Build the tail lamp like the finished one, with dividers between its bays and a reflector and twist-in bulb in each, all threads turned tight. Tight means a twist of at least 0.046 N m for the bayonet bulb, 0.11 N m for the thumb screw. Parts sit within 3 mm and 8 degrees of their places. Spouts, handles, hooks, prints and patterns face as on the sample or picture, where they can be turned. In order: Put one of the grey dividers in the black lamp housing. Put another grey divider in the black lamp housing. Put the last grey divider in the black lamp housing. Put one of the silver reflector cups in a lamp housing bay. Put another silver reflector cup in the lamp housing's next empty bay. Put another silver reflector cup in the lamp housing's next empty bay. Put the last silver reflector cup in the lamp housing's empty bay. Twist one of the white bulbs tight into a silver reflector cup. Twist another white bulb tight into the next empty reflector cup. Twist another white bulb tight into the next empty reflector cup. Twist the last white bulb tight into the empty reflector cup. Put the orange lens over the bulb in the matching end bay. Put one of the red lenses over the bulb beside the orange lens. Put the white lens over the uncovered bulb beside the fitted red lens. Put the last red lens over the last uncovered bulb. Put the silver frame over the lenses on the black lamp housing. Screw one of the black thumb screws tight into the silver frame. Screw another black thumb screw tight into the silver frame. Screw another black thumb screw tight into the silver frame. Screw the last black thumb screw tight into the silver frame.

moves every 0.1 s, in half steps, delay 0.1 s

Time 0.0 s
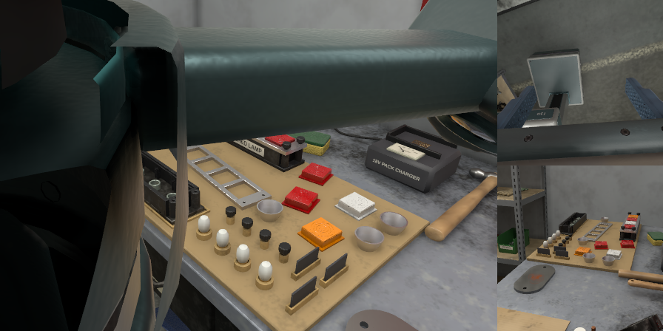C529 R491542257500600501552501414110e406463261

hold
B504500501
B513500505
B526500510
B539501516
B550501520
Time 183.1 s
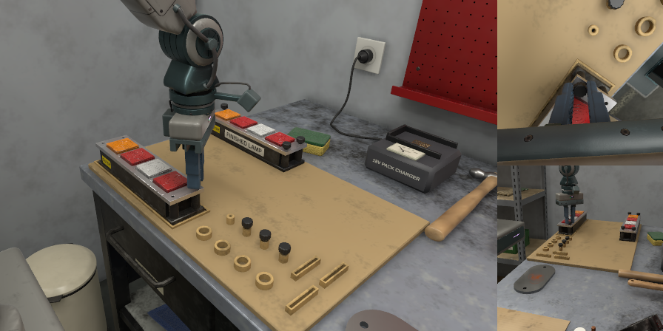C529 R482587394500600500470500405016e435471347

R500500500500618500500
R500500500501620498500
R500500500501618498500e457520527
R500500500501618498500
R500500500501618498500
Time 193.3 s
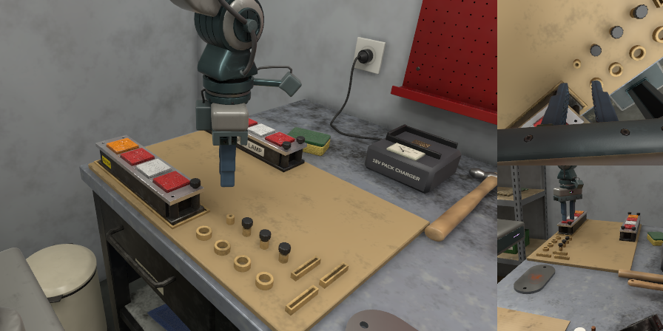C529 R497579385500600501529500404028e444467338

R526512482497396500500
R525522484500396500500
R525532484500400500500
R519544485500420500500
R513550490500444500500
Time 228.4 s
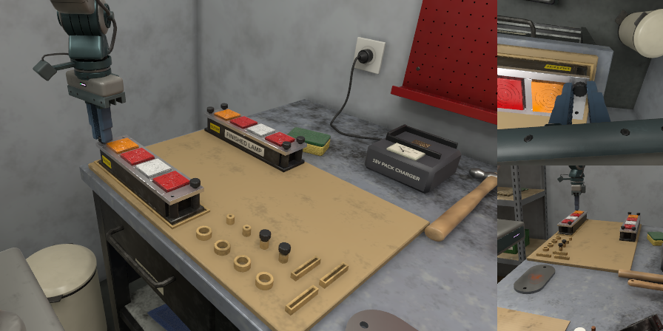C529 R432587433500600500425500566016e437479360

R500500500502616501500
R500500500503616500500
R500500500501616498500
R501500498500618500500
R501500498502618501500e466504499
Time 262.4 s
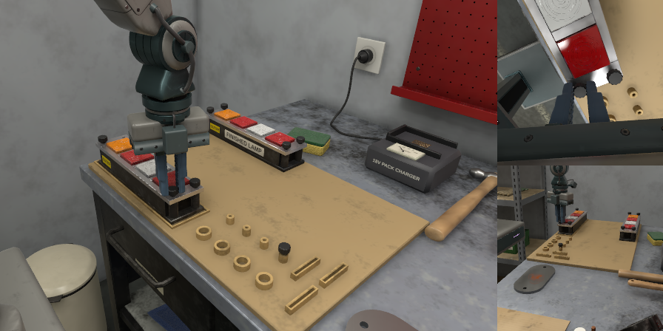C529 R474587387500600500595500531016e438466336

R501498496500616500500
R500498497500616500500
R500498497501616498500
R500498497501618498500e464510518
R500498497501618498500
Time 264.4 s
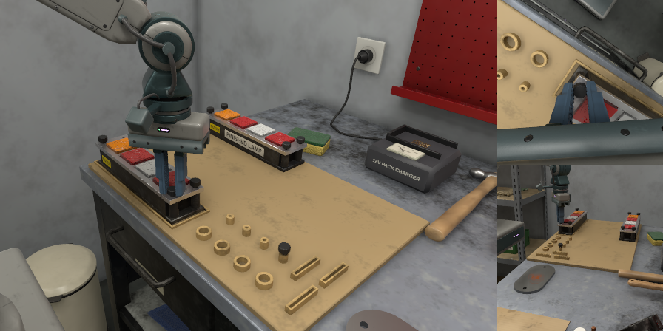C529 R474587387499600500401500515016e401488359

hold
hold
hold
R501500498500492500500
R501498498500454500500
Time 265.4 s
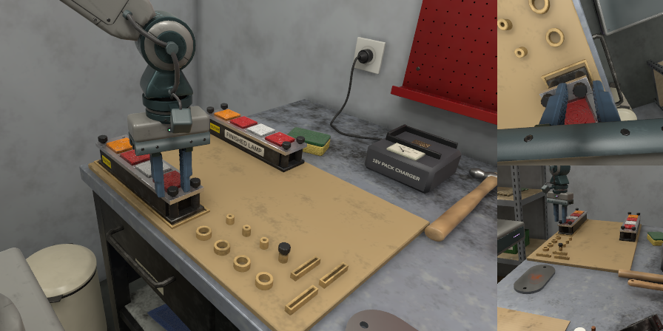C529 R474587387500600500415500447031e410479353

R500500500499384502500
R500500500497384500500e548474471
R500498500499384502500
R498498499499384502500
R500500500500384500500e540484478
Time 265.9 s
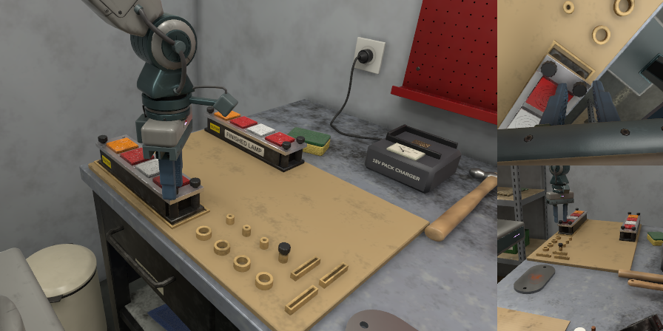C529 R474587387500600500512500401031e426470342

R500500500500384500500
R500500500499384502500
R500500500497384500500
R500500500498384499500e524494488
R497500500500384500500
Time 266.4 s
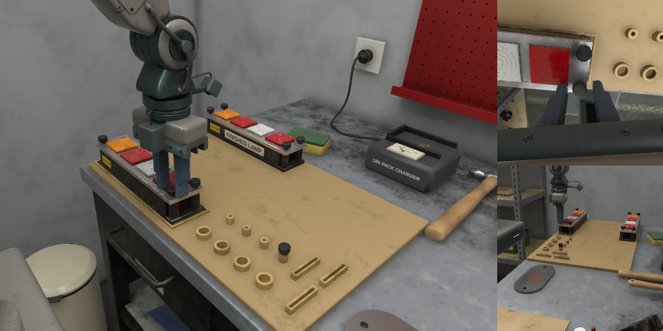C529 R474587387500600500587500450031e433467338

R500500500499384502500
R501500498499384502500
R500500500499382502500e516498492
R498500499500382500500
R500500500500384500500
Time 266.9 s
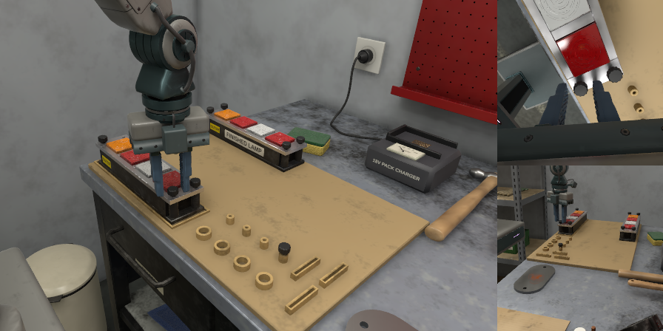C529 R474587387500600500587500549031e439466335

R501500498500384500500
R500500500498384499500
R500500500498384499500
R500500500499384502500e508500499
R500500500499384502500
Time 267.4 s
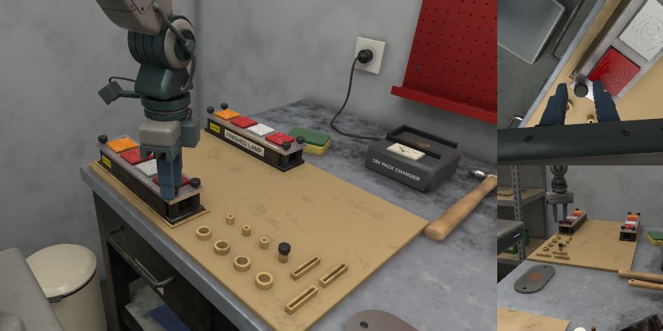C529 R474587387500600500493500600031e443466333

R499500502500384500500
R500500500500390500500
R501500498500428500500
hold
R500500500500496500500
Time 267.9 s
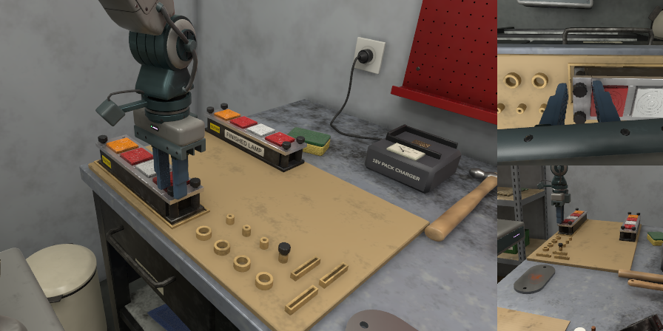C529 R474587387500600500422500563031e446465332

R500500500500500500480
hold
hold
hold
R498500499500508500500
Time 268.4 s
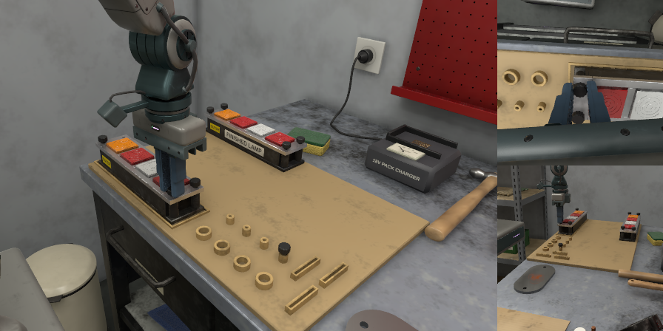C529 R474587387500600500422500562017e446465332

R500500500500546500500
R500500500500588500490
R500500500500612500500e486502509
R500500500500616500500
R500500500501616498500
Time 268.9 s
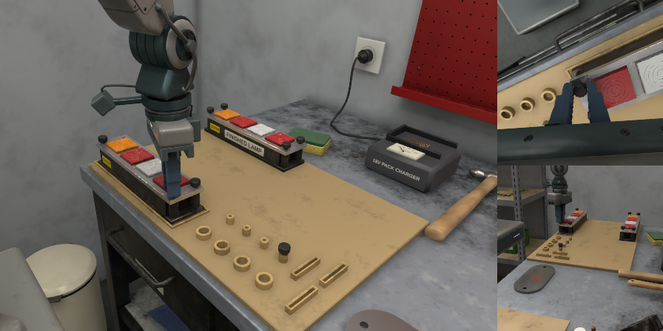C529 R474587387500600499472501596016e444466333

R501500498503616500500
R501500498503616500500
R501500498500618500500e481502508
R501500498500618500500
R501500496501618498500
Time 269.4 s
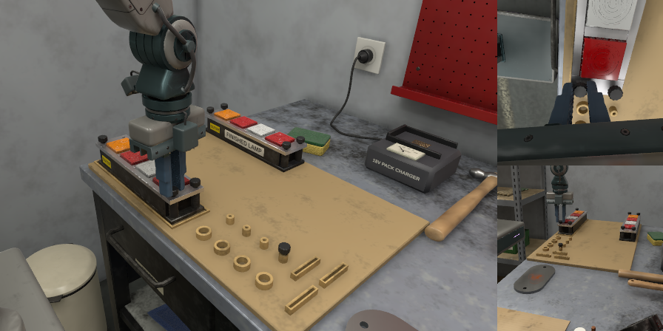C529 R474587387500600500567500574016e441466335

R501500496501616498500
R501500496500616500500e476504512
R501500496500616500500
R498500499500618500500
R500500500501618498500
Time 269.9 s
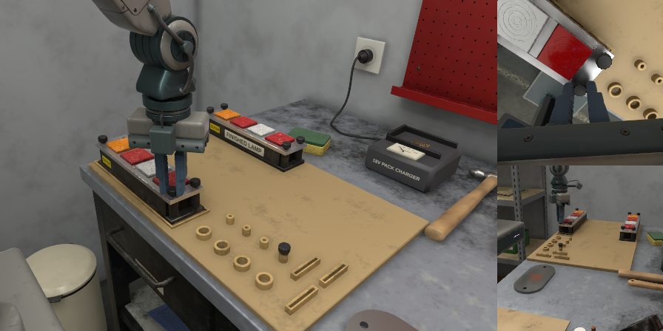C529 R474587387500600500598500481016e435467337

R500500500501618498500e469508517
R500500500501618498500
R500500500500618500500
R501500498500620500500e459516524
R503500500501620498500
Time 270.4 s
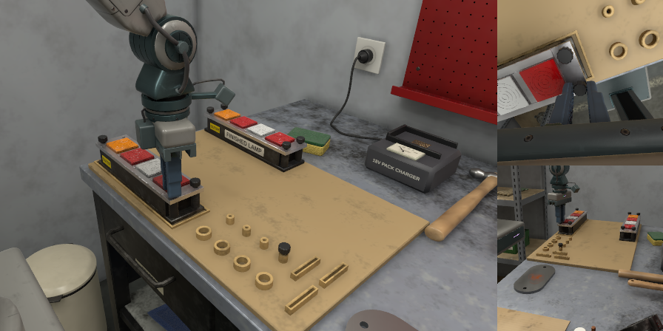C529 R474587387499600500535500406017e428469341

R501500498501620498500
R501500498501618498500e446528531
R501500498500618500500
R500500497500620500500
R500500497501618498500
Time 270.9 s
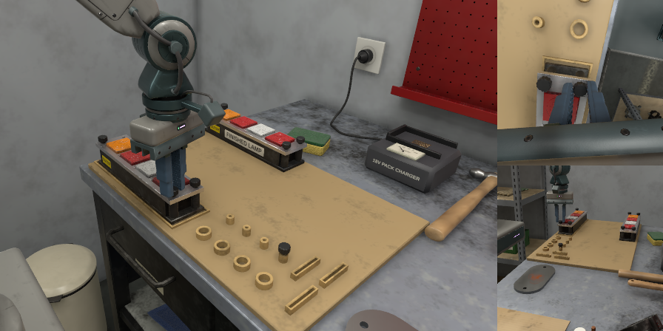C529 R474587387500600500437500422017e416475348

R501500498501618498500
R500500500501618498500e444552543
R500500500501612498500
R500502500501572498500
R501502498500530500500
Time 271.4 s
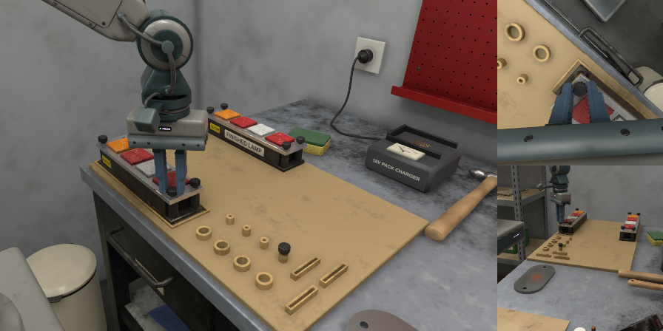C529 R474587388500600500400500510016e402486358

hold
hold
R501502498500498500511
hold
hold
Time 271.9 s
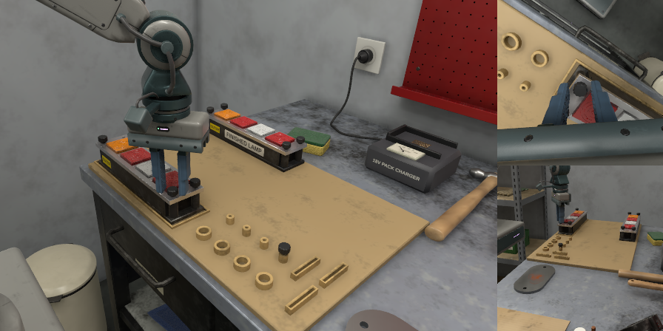C529 R474587387500600500401500515027e401488359

hold
R500496500
R504484498500492500500
R509472494500482500500
R524464488500452500500
R537466481500424500500
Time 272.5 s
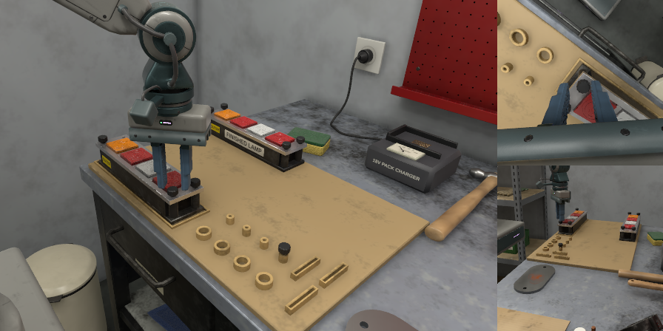C529 R475583387500600500400500506027e402486357

R548474477499406502500
R551484473497400500500
R552494475497396500500e577460466
R552498475500396500500e576466467
R552500475499396502500
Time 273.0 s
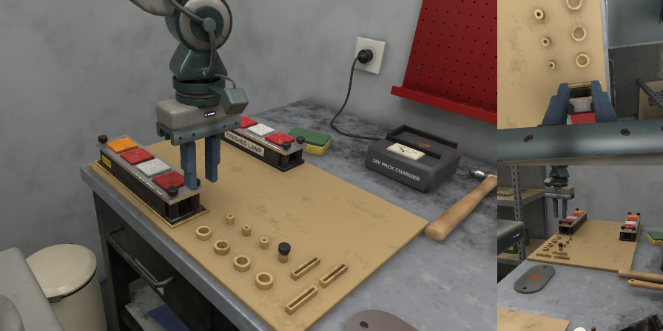C529 R487579380500600500430500429027e419474348

R551498473499396502500
R551500473500396500500
R551500473500398500500
R551500473497398500500e550494488
R552500475497396500500e543498493
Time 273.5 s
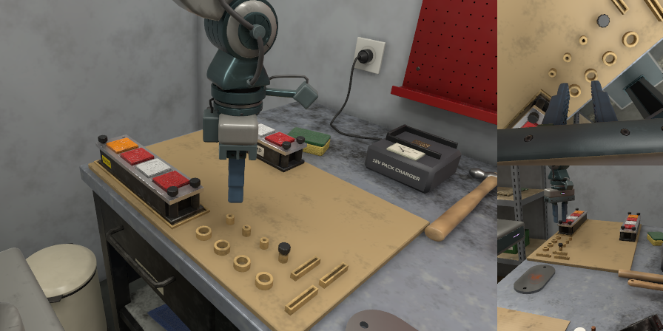C529 R500578374500600500513500401027e437468340

R551504476500396500500e544500496
R551508473500396500500e544502498
R551520473499398502500e546506505
R548534474499402502500e550512513
R537548481500424500500
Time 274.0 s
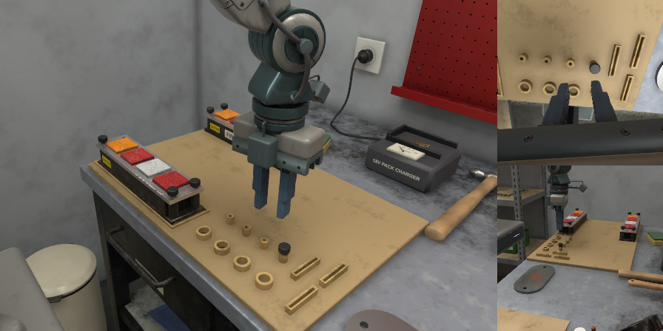C529 R515582367500600500590500457027e452469340

R523554487500450500500
R510542493500474500500
R504524498
hold
hold
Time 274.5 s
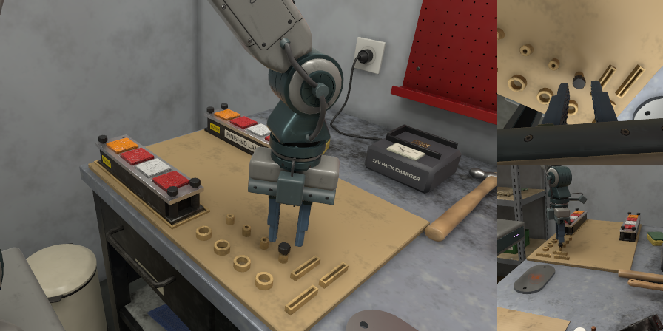C529 R518591365500600500598500479027e458472344

R500500500
hold
R500502500
R499508502
R499516502
R500520500
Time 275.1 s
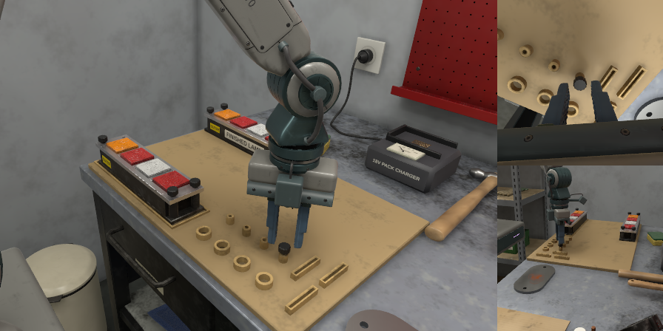C529 R518592365500600500598500479027e458472344

R500520500
hold
R500504500498500499484
hold
R500500500500500500500
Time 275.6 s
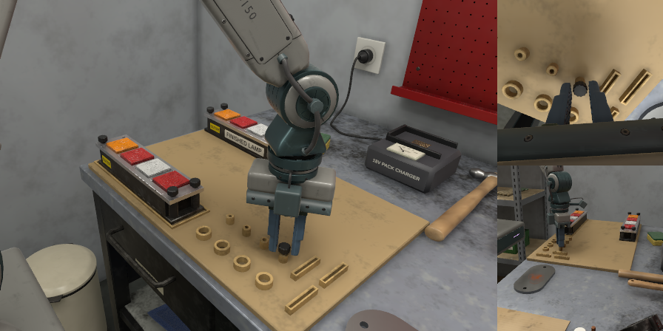C529 R518595365500600500598500479017e460473346

hold
R501498498
R500484500
R499466502500498500490
R492436507500492500500
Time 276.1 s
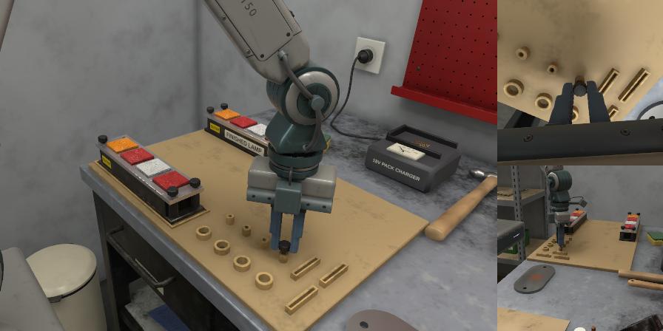C529 R518592365500600500598500479016e458472345

R483418515500482500500
R462420536500458500500
R442442556499434502500
R430468572499418502500e469490481
R423488577500412500500
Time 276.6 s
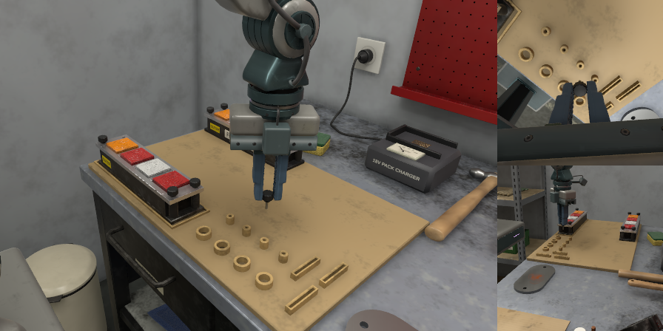C529 R509576374500600500599500514016e451467334

R418498578500408500500
R418500578500408500500
R419502579499408502500
R419502579499408502500
R419502579499408502500
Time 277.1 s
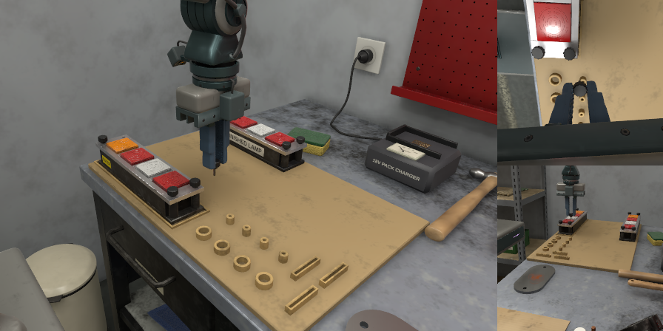C529 R488576394500600499558500582016e446466335

R419500579502408501500
R419500579502408501500e484512533
R418500578502408501500e482514537
R418502578499408502500
R419502576500408500500
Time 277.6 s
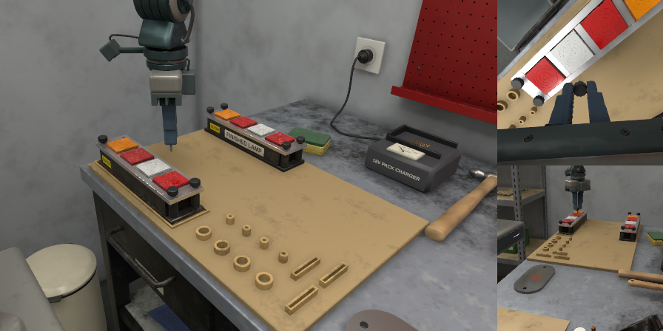C529 R467576414500600500479500598016e442469343

R420500578500408500500
R420500578502408501500
R422506576499410502500
R428512571499416502500e488534551
R442522556502434501500
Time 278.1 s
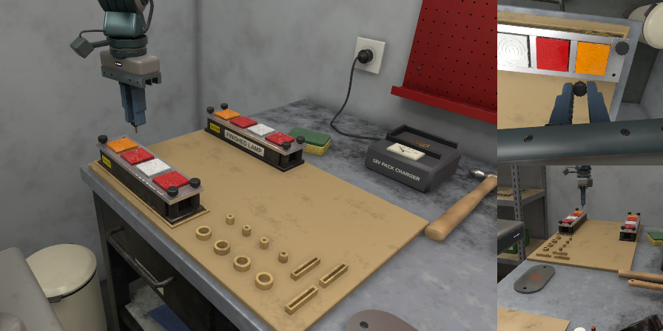C529 R447577433500600499415501552016e441476355

R459528537502456501500
R482526517502478501500
R495516506
R501506498500500500500
hold
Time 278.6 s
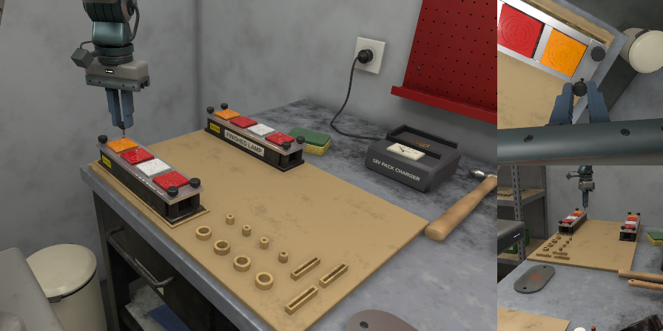C529 R440582440500600500404500527016e439481363

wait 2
R498504503
R495510504
R496514502
R497514498
R500516497
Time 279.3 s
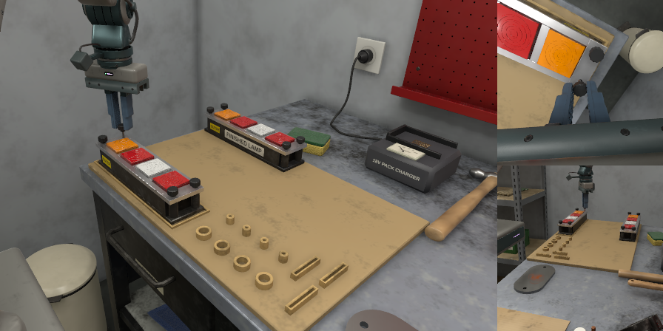C529 R439584440500600500404500527016e439482364

R500518500500508500500
R500514500500546500500
R500506500500586500500
R502506501500612500500e466502502
R502504501500618500500
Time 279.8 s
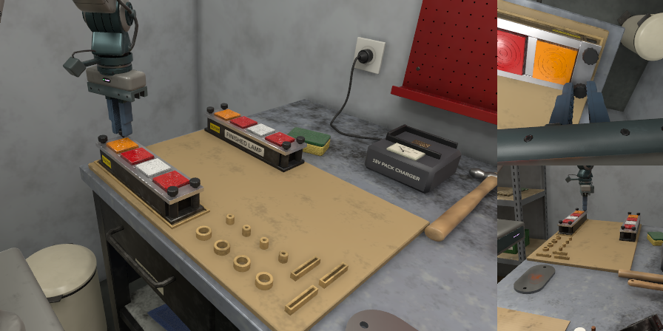C529 R439586440500600500416500554016e437483365

R502504501501618498500
R503504500501618498500
R504504498501618498500e463506502
R504504498500618500500
R504504498500618500500
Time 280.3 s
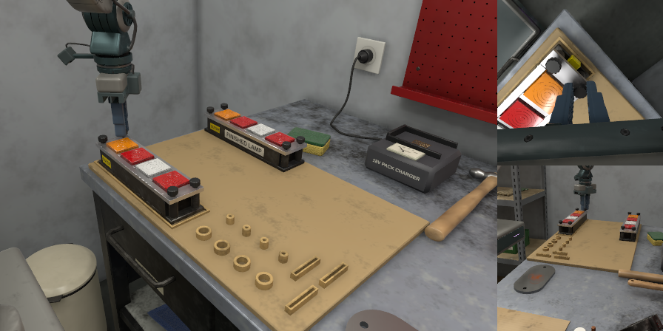C529 R439586440500600500502500600016e429484365

R505504496501620498500e463510502
R505504496501620498500
R504502495501618498500
R504502495500618500500e459514504
R504502495500618500500
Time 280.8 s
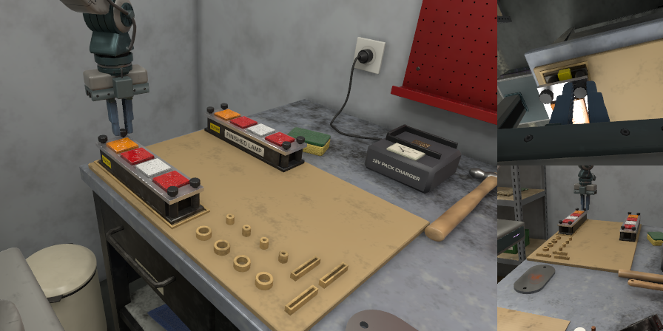C529 R439586441500600500587500549016e420486366

R502502494498618499500
R502502494500618500500
R502502494500618500500e458520503
R500502493500618500500
R499502494498618499500
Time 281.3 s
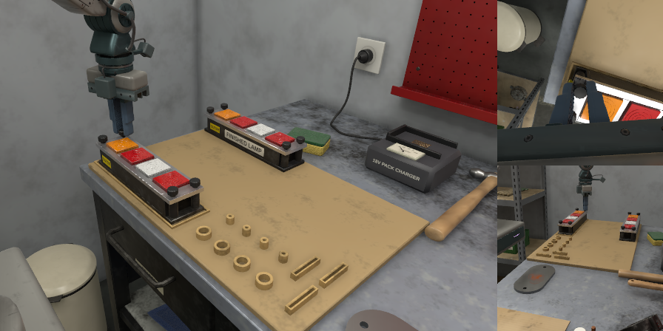C529 R439586441499600501587501451016e411490367

R499500494498618499500
R499500494500618500500e458528506
R499500494500618500500
R500500497501618498500
R500500497501618498500
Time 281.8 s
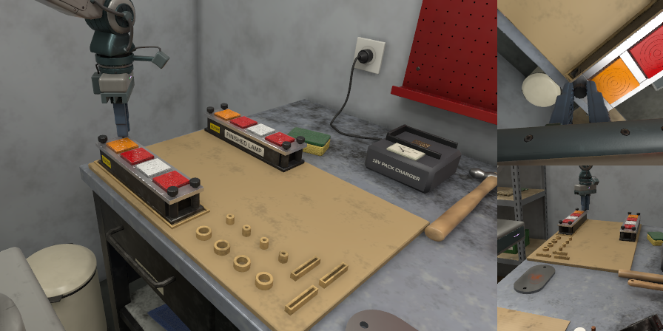C529 R440587441500600500503500400016e401496368

R500500497501618498500e464534505
R500500497501618498500
R500500500501618498500
R500500500503610500500e471534505
R500498500503572500500
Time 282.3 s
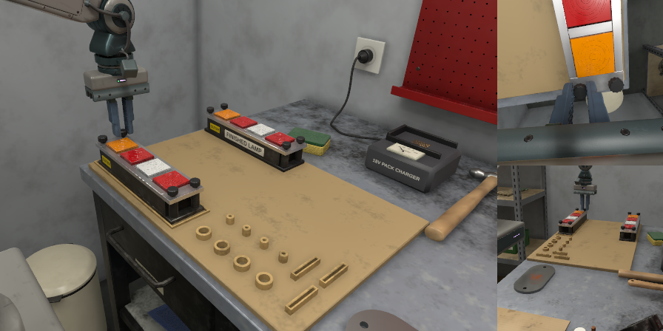C529 R439587440500600499416499446016e393504370

hold
hold
hold
R503498500501500498515
hold
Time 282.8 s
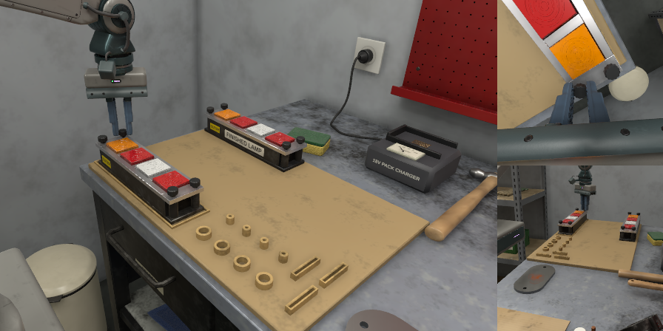C529 R439587440500600500403499475016e391507370

hold
hold
R500500500500476500500
R500500500498432499500
R500500500497398500500e524472495
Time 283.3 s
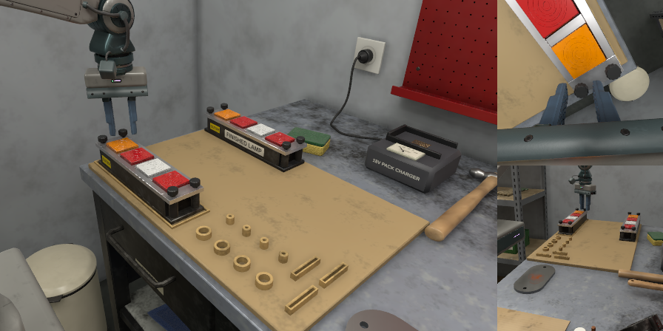C529 R439586440500600500405500470031e391506370

R500498500499384502500
R500500500499382502500e528468493
R501498498499384502500
R498500499498384499500
R500498500498384499500e533472493
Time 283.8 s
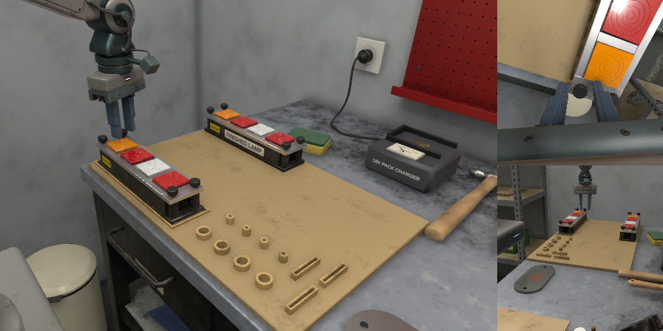C529 R439586440500600500470500405031e398499369

R498500499499382502500
R500500500499384502500
R500500500499384502500e534478496
R500498500498384499500
R500500500498382499500
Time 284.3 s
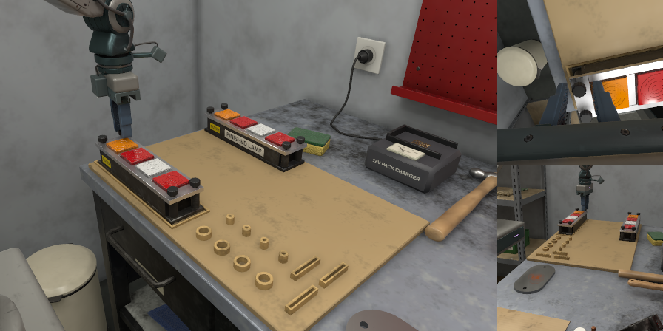C529 R439586440500600500574500432031e409491367

R500500500497384500500
R501500498499384502500e535484497
R500500500499384502500
R498500499500384500500
R500500500500384500500
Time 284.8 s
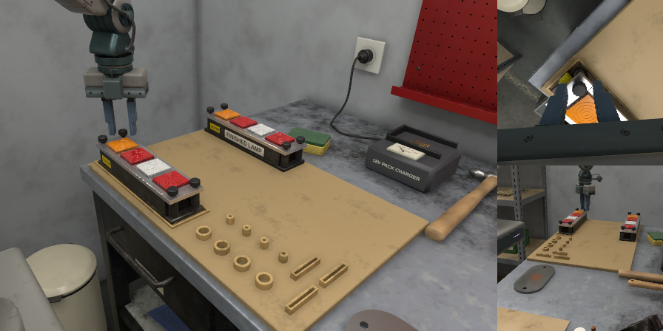C529 R439586440500600500598500519031e417487366

R500500500498384499500e531490499
R500500500498384499500
R500500500497382500500
R500500500499382502500e533494500
R500500500499384502500
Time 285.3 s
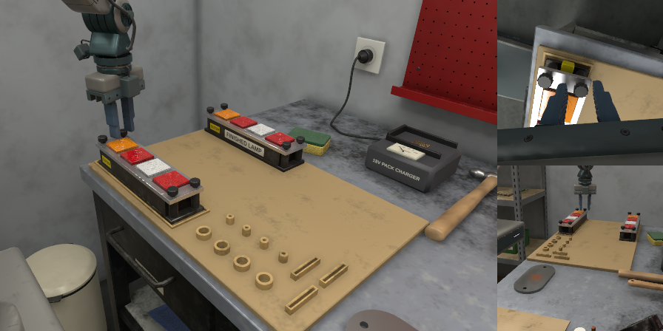C529 R439587440501600500535500594031e426484365

R498500499500384500500
R500500500500384500500
R503500500500384500500e530498500
R500500500500384500500
R498500499500384500500
